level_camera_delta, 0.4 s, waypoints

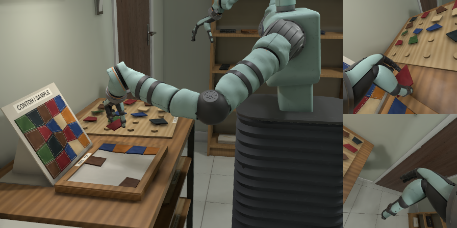R 140 211 1777, 0 100 0, -81 0 59, 81, tips 13 -10 103, 18 89 104, 3 90 105. L -176 407 1192, 16 98 14, 71 -1 -71, 30, tips 13 -9 105, 12 -66 105, 6 -37 54. Base. Camera 486, 0 30 95, 100 0 0

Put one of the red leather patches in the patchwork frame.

R500500500 L477513404509450492484t501493500i501506499m500500500 B500500500
